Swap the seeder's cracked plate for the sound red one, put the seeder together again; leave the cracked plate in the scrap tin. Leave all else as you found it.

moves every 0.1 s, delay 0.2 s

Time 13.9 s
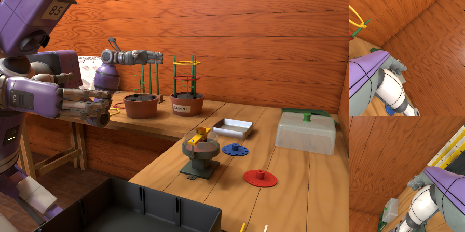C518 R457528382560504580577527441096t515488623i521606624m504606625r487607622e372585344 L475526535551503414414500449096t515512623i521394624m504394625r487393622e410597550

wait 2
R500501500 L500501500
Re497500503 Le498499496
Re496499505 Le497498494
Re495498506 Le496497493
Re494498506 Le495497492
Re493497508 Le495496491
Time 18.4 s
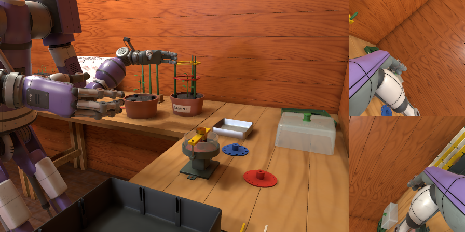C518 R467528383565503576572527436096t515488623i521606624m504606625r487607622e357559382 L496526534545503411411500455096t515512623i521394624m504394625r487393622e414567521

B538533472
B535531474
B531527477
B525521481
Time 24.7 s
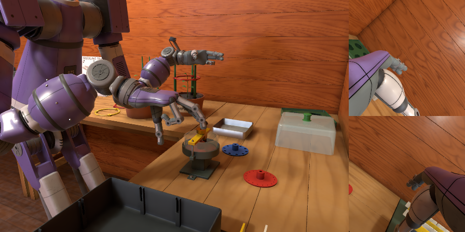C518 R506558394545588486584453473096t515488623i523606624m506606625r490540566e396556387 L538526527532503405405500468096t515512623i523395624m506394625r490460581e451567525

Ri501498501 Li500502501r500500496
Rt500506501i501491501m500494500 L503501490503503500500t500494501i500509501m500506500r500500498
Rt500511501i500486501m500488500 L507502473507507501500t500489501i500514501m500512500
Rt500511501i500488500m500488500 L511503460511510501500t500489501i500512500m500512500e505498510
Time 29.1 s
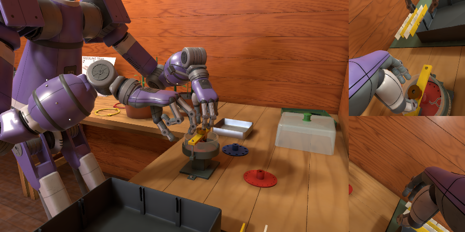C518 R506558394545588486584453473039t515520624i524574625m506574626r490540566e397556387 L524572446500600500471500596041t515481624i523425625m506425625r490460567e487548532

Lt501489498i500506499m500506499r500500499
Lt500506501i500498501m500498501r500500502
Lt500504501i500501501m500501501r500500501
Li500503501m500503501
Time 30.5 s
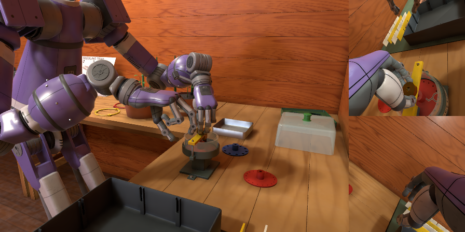C518 R506558393545588486584453473039t515520624i524574625m506574626r490540566e397556387 L524575446500600500484500599023t515474624i524435625m506436625r490460564e487548532

hold
Lr500500497
hold
L500500501500497500500r500499497
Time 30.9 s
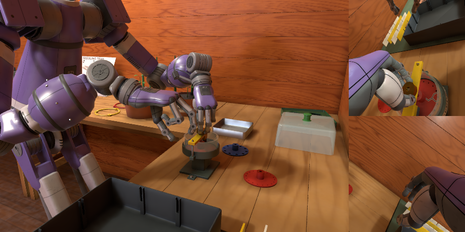C518 R506558393545588486584453473039t515520624i524574625m506574626r490540566e397556387 L524575446500600500484500599021t514473624i523435626m505437625r490460560e487548532

L500500500500478500500
L500500500500457500500e479519492
L500500500500446500500r500499499
L500500500500444500500
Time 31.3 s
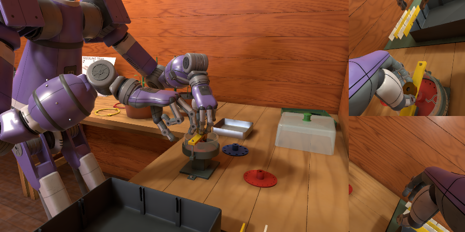C518 R506558394545588486584453473039t515520624i524574625m506574626r490540566e397556387 L524575446500600500463500593021t514473624i523435626m505437625r490459557e486549532

L500500500500443500500
L500500500501444500500r499499499
L500500500501445500500
L500500500501448500500t503476492i498515495m500511495
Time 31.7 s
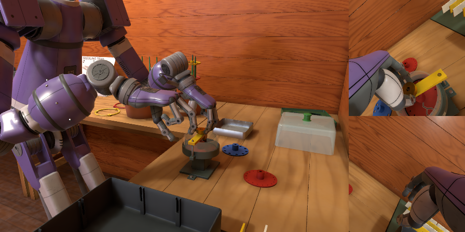C518 R506558394545588486584453473039t515520624i524574625m506574626r490540566e397556387 L524575446499600499404499527021t514473624i523436626m505437625r490458556e473560516

L500500500501464499500t501491498i500505499m500504499r501500500
L500500499501488499500t500501500i500499500m500499500r501501501
L500500500501518500500i500498500m500499500
L500500500501541501500t501501500i499498500m500498500e510499540
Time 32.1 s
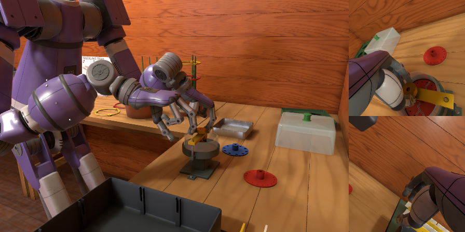C518 R506558393545588486584453473039t515520624i524574625m506574626r490540566e397556387 L524575446500600500403500476024t514475624i524435626m505436625r490458556e469560502

L500500500500552500500t500501500i500498500m500498500
L500501499500555500500t500504500i500495500m500494500r500500501
L500501500500555500500t500505500i500493500m501492500r500501505
L500499500499554501500i500495500m501494500r500501505
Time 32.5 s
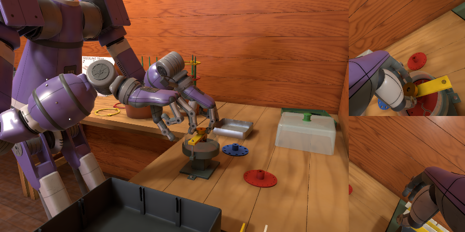C518 R506558394545588486584453473039t515520624i524574625m506574626r490540566e396555387 L524575446500600501409500542029t515477624i523432626m505433625r490458557e474559519

L500499500499555501500t500501500m501497500r500501506
L501499500499555501500r500501505
L501500500499553501500
L501500500499555501500
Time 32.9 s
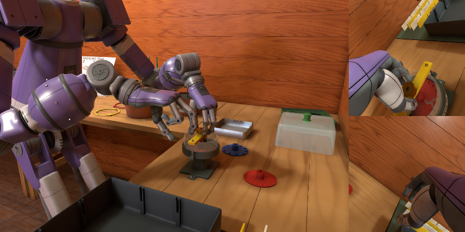C518 R506558394545588486584453473039t515520624i524574625m506574626r490540566e396555387 L524575446500600501457499590038t515481624i523427626m506427625r490460563e482552530

L501499500499554501500e525481480
L500499500499553501500
L499500499500553501500
L501499499500555500500
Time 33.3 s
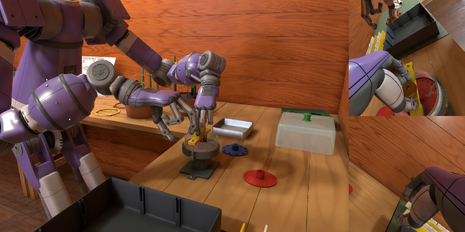C518 R506558394545588486584453473039t515520624i524574625m506574626r490540566e397556387 L524575447500600500542500591038t515480624i523427626m506427625r490460566e495541525

L501499500500553500500
L500499500500551500500t500498500i500504499m500502500e516470459
L499499499500542500500t500495500i500507499m500505500e514470469
L500499500500530500500i500506500e510475478
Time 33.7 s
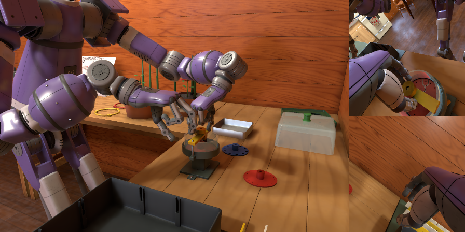C518 R506558393545588485584453473039t515520624i524574625m506574626r490540566e397556387 L524575446500600500591500542038t515480624i523427626m506427625r490460566e501533511

L501500501500517500500t500496500i500504500m500505500
Lt500496500i500504500m500505500
L500501500i500500499m501500500
Lt500496500
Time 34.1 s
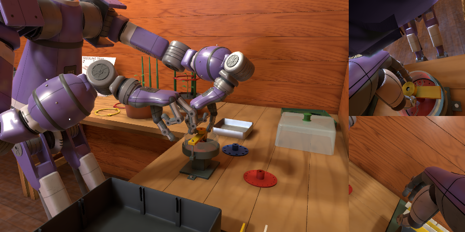C518 R506558394545588486584453473039t515520624i524574625m506574626r490540566e396556387 L524575446500600500600500505027t515474624i524432626m506433625r490460566e505523501

L501501500500496500500t501494499i500505499m500504499
L500501500500478500500t502483495i499511498m499511496r500499498
L500501501500458500500t502476491i498516496m499515494r500500497
L500500501500448500500t503478492i498513496m500511495e494519551
